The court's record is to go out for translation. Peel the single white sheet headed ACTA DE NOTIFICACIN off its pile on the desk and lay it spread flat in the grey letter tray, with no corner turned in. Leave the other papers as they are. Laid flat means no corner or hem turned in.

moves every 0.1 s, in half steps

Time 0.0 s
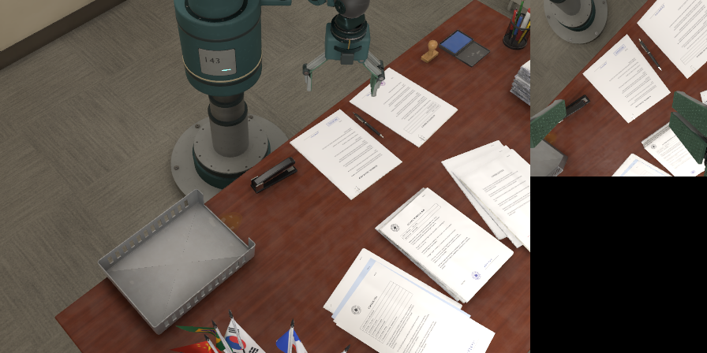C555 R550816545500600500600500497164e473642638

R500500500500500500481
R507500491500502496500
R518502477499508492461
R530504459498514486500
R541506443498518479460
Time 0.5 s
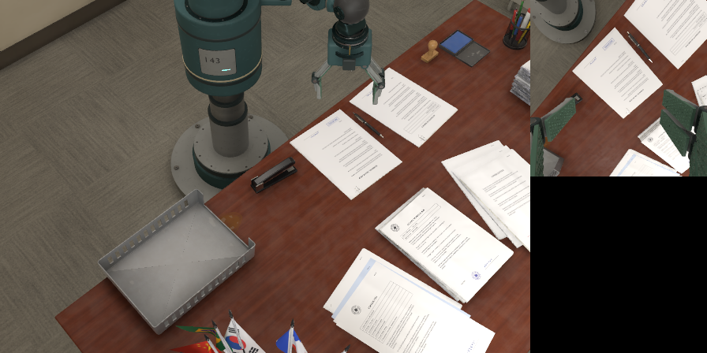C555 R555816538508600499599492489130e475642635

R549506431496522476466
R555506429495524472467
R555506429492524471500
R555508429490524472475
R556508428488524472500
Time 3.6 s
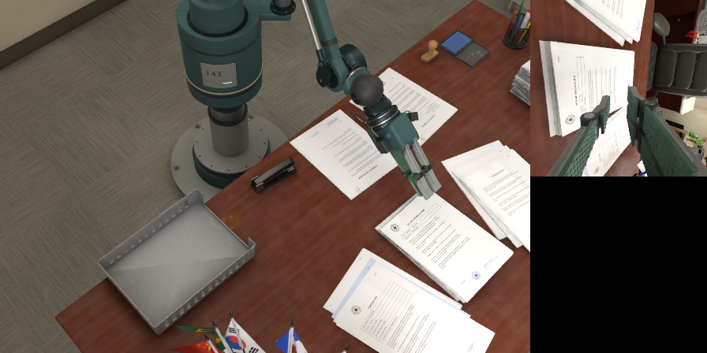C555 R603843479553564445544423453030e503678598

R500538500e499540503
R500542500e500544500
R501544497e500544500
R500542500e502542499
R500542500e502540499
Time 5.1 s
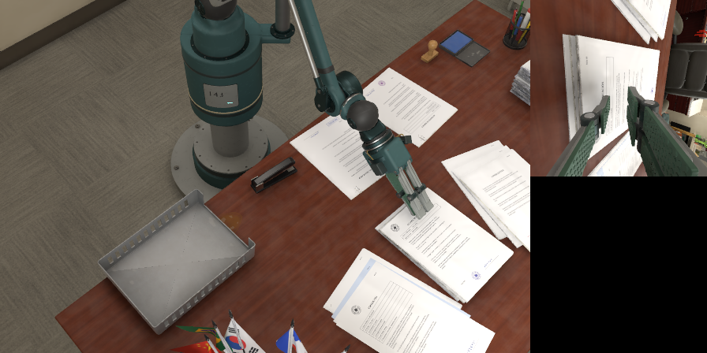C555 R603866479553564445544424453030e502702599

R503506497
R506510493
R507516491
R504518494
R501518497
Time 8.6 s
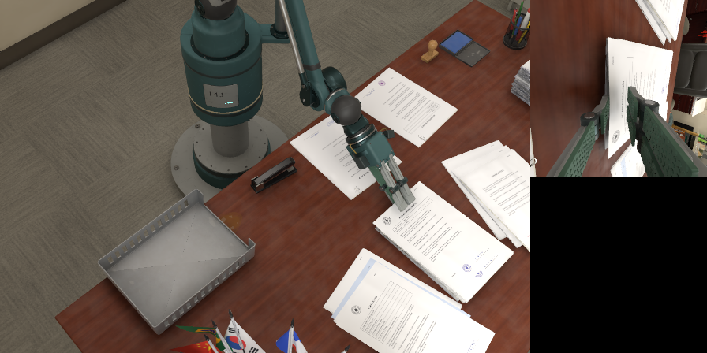C555 R593872489553565445545424453030e501701600

R501482497
R501488497
hold
hold
R498500501497500499470
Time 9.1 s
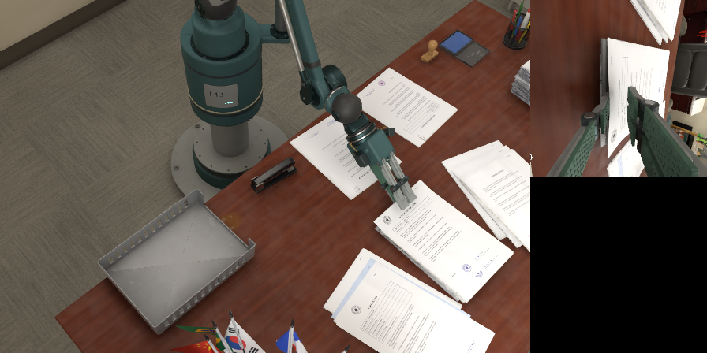C555 R593870489553565445544424453030e499700602

hold
R500500500500500500500
R502500499
hold
hold
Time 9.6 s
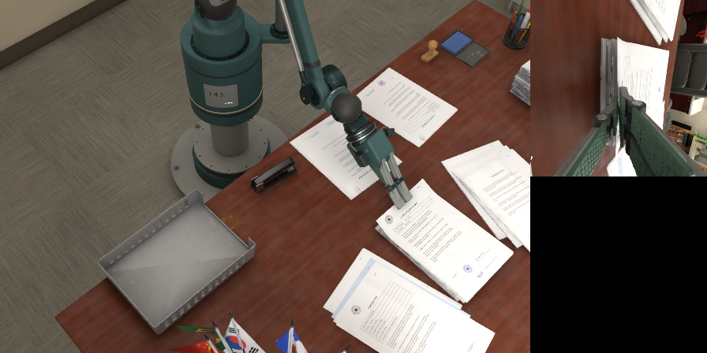C555 R593870489553564445544423454001e499700602

hold
hold
R502492499503500501500
R503478497504500505500
R506464493508500508500
R511450489510500509500
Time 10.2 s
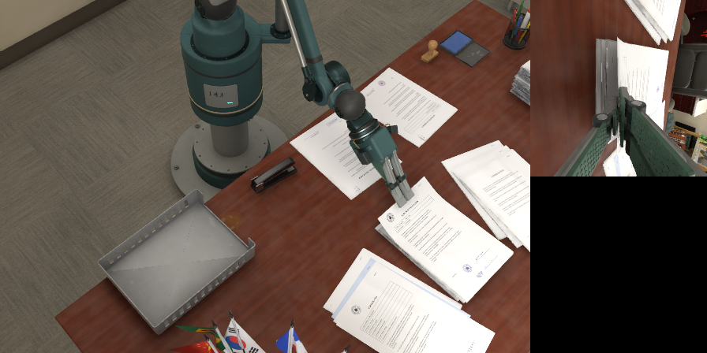C555 R594865488551568447547427451001e497698606

R512446488511500511500
R512448488512500512500
R509464492508500508500
R505484496503500501500
hold
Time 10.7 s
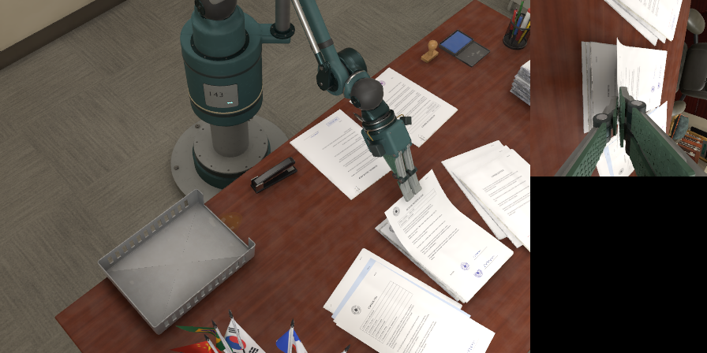C555 R597854486544577454553437444001e492694613

hold
hold
hold
hold
R503480497504500505500
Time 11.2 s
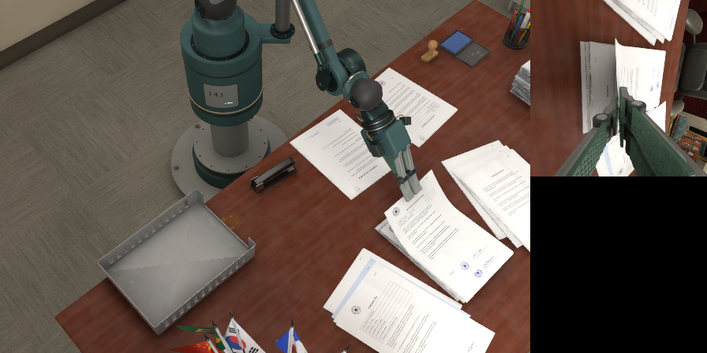C555 R597854486545576454553436445001e492694612

R508456492508500508500
R512432488511502511500
R515416483514504513500
R516402482518504516500
R520398481518506516500
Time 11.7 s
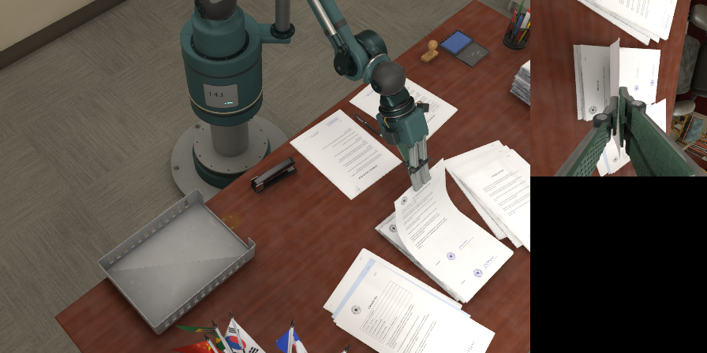C555 R600834483534587464558450436001e488691618

R521398478515510515500
R519400479516516513500
R519400479516520513500
R520402481516524513500
R514412481515528511500
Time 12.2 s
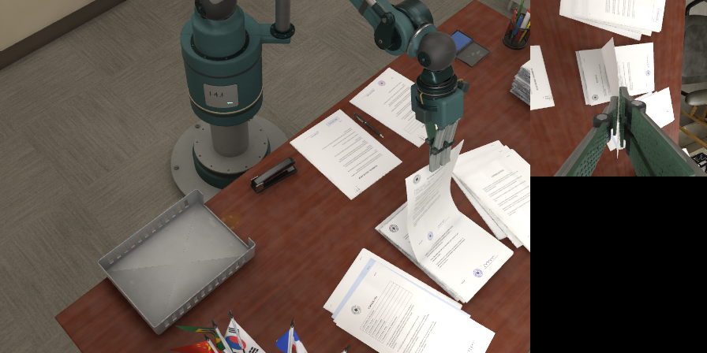C555 R605805477516596476552472420001e493693615

R505422481517530508500
R484432477516532506500
R460440471513532505500
R433452470510532504500
R414466467508530503500
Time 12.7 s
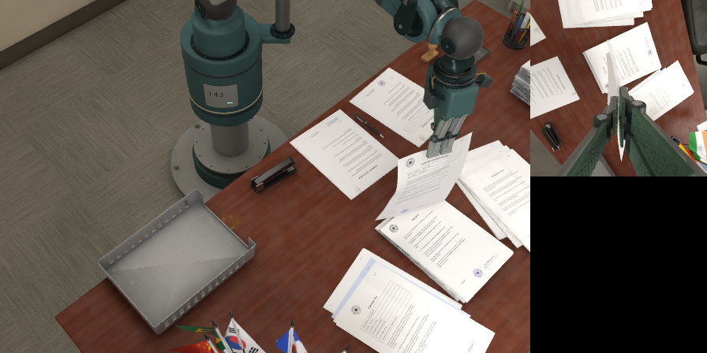C555 R598787471504599488527488405001e496697607

R401480466507526501500
R396490470505524502500
R394498471503520503500
R397500472501518502500
R397502472501518502500
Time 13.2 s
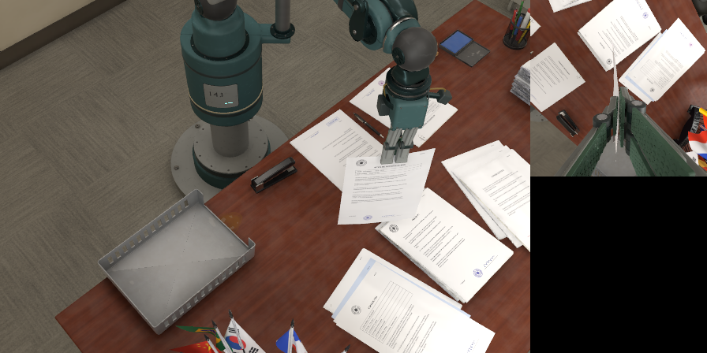C555 R569784462502600492506492400001e486694607

R396502475502518504500
R395502473502518504500
R395500473502518504500
R395502473503518503500
R398502474503516503500
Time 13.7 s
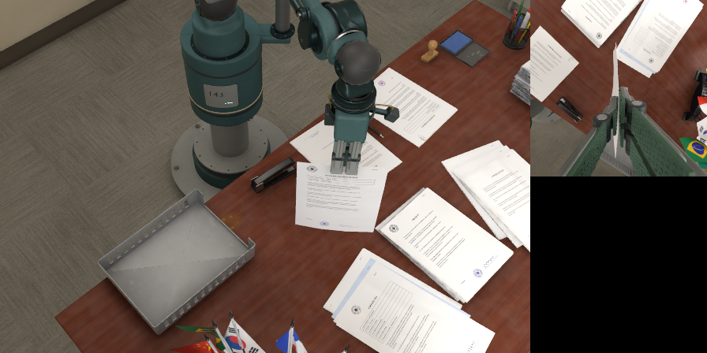C555 R540784455501600494489495401001e478693608

R397502472501516502500
R397502472501518502500
R395502473502518504500
R398502474502518504500
R396502475501518502500
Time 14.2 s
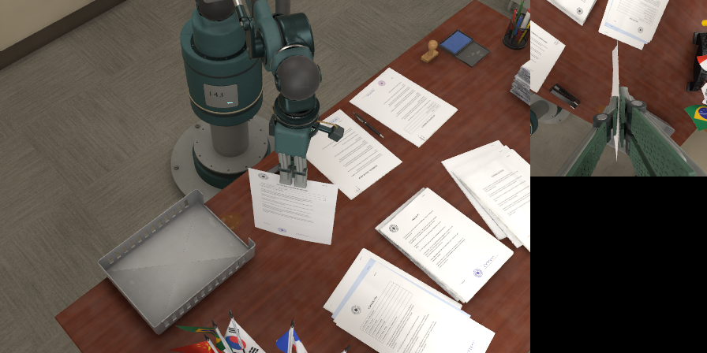C555 R511785447500600496473496404001e470692606

R395502473501516502500
R395502473502516504500
R397502472502518504500
R398502474501518502500
R398502474501516502500
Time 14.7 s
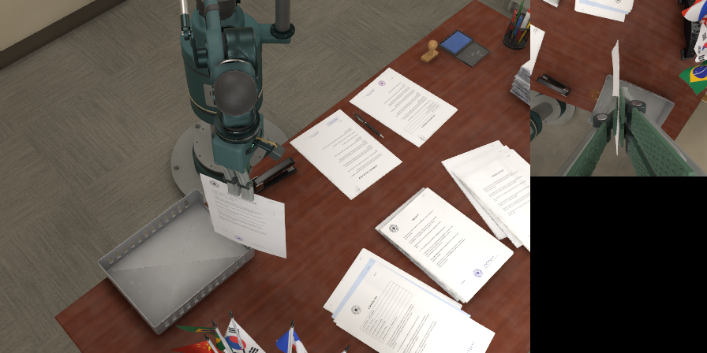C555 R482785440500600498457498410001e463694601

R398500474501516502500
R397502472501518502500
R395502473501518502500
R398502474501516502500
R398502474501516502500
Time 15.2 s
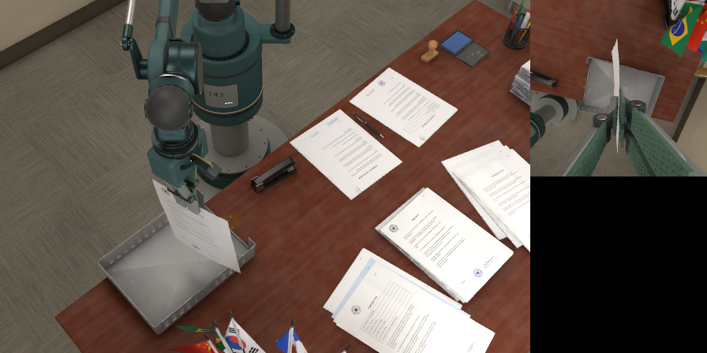C555 R453786433501600500443501418001e455697594

R397504472501518502500
R396502475501518502500
R398500476500516500500
R412502477498514501500
R427504481499512503500
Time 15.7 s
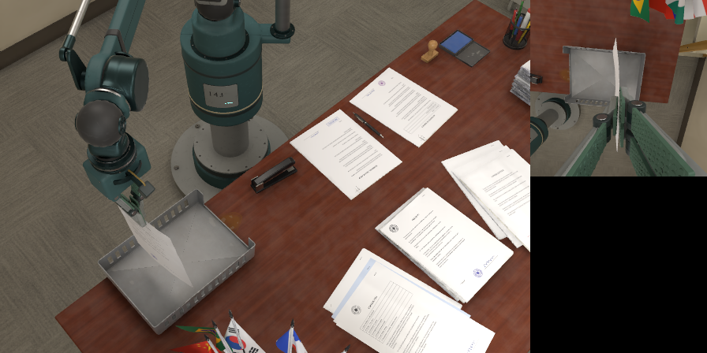C555 R425786425502600501431503428001e446702585

R448502485499510503500
R463500490499506503500
R482500494
R495500498499502503500
hold
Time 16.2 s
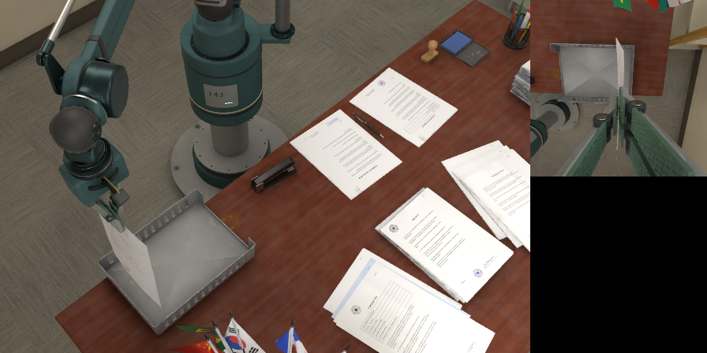C555 R416787423502600501427502431001e443704581

hold
hold
hold
R500500500
hold
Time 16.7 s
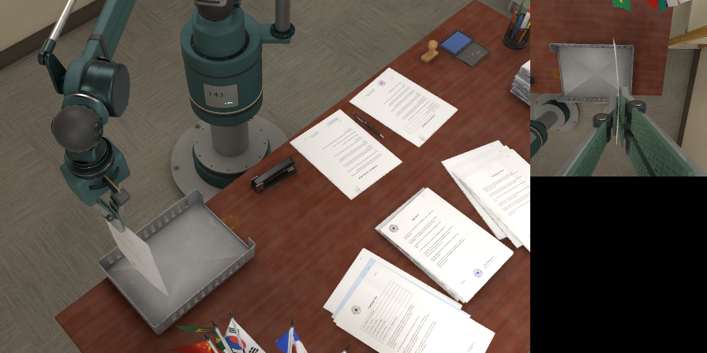C555 R417786423501600501427501432001e443704582

hold
hold
hold
hold
hold
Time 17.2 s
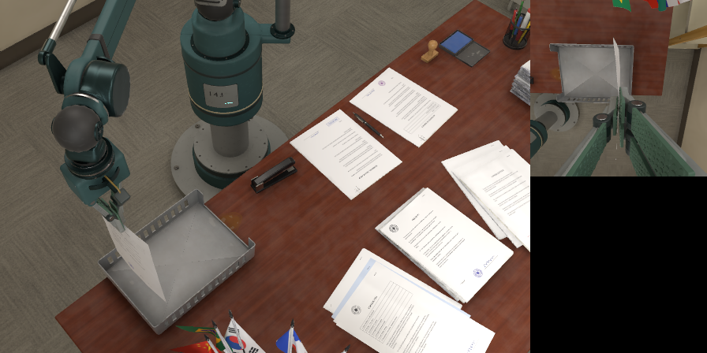C555 R417786423501600501427501432001e443704582

hold
R503520503
R509544507
R520566516
R531578526
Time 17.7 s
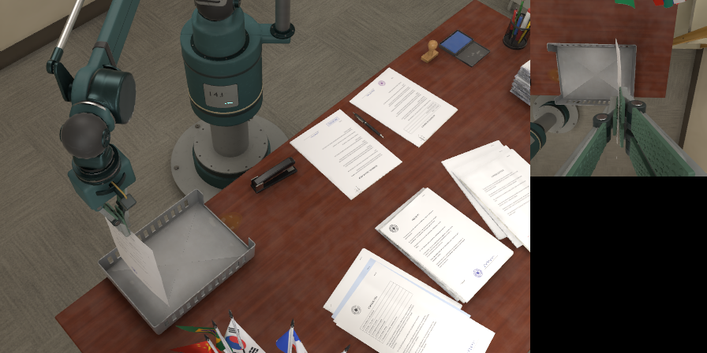C555 R419795425501600501427501432001e444703583

R542580537499498503500
R550576546499498503500
R555570553498500505500
R558570554494500507500
R558570554493500509500
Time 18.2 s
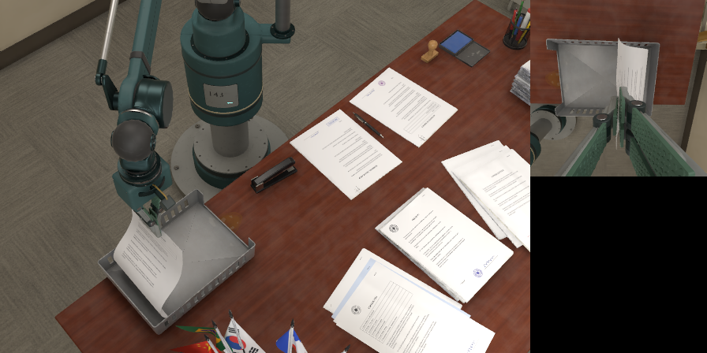C555 R433817438496600496428495431001e450697594

R554572551491500510500
R554574551490500513500
R552574550488500514500
R552576545488500514500
R547578545487500514500
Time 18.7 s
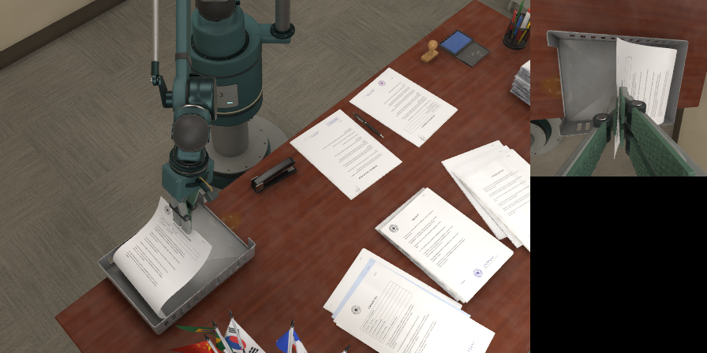C555 R447839452483597484430477433001e457692605

R545580544485500517500
R543578540485500517500
R540572533487500514500
R533564532488502514500
R527558528490502513500
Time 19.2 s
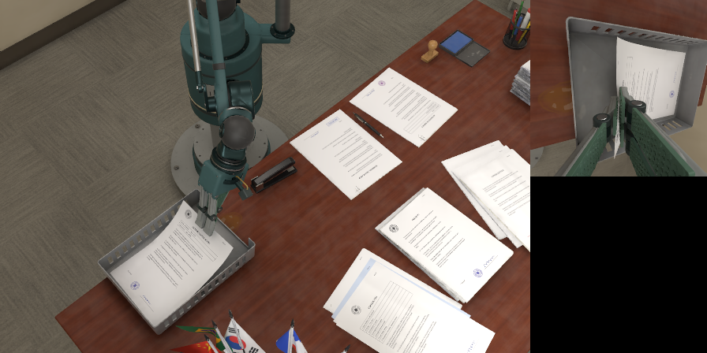C555 R458860463468589469435455439001e465693604

R524552520491500510500
R520542516495500509500
R515534515496500506500
R511526511497500503500
R508518508497500503500
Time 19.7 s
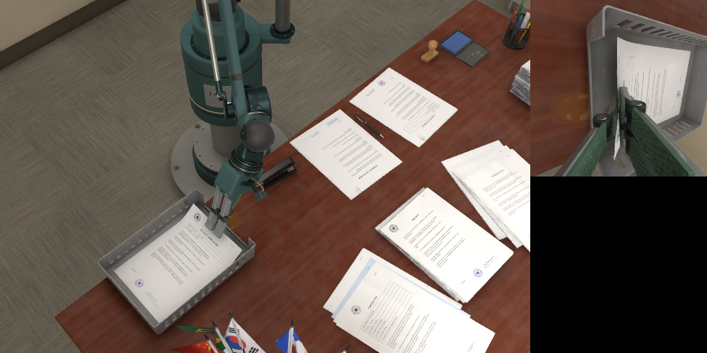C555 R463871467461583461440445442001e470696597

R504510505
hold
hold
hold
hold
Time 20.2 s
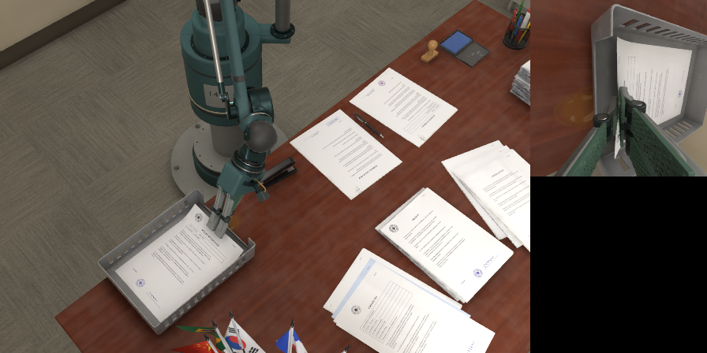C555 R464872468460583461440444443001e471696596

R500500500500500500525
hold
hold
hold
hold
hold
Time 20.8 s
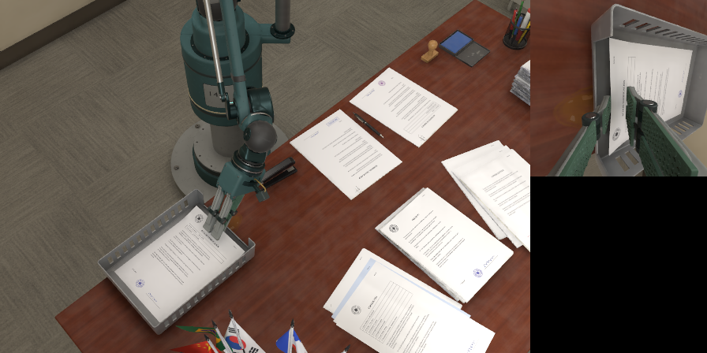C555 R464872468460583461440444443026e471696596

hold
hold
R503498503
R508492508502500499500
R512482512504500498500
R514470513505500496500
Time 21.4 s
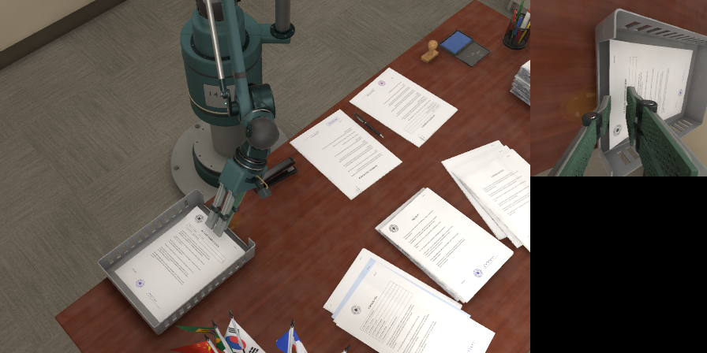C555 R466869470461584463439446442026e471695599

R514456512506500493500
R510444509507500491500
R504432505509500490540
R501420502511500489540
R499414498511500489540
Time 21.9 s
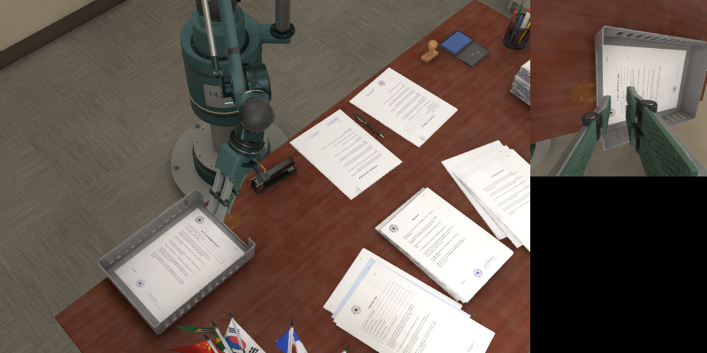C555 R468851471469590471435457438026e466689614

R497412497511500489540
R496422495507500491540
R494442496503500492540
R497464497502500495523
hold
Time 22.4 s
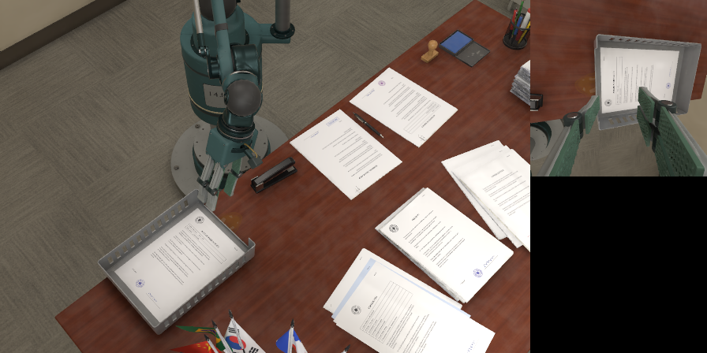C555 R467834471476594477431467435067e462686624

R499498498
hold
hold
hold
hold
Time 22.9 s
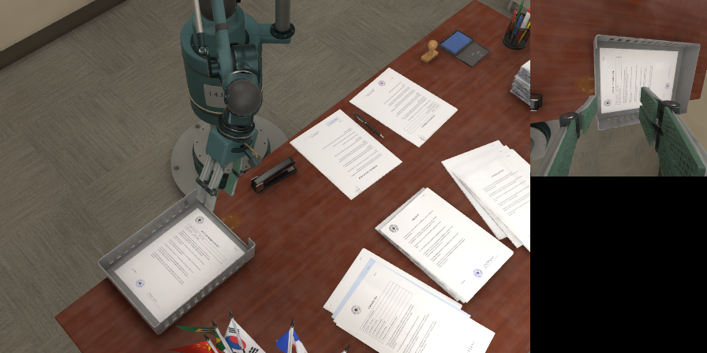C555 R467834470476594477432466435074e462686624

hold
hold
hold
hold
hold
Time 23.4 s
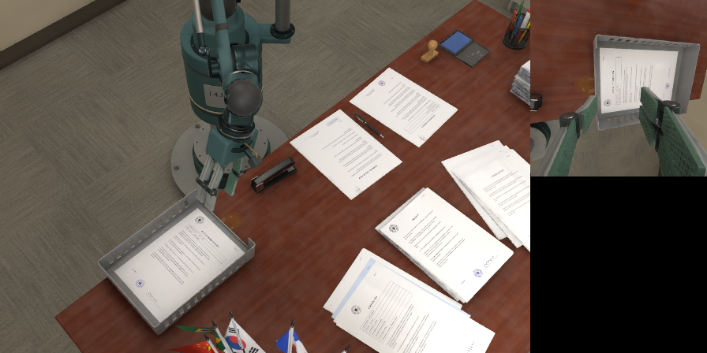C555 R467834470476594477432466435074e462686624

done
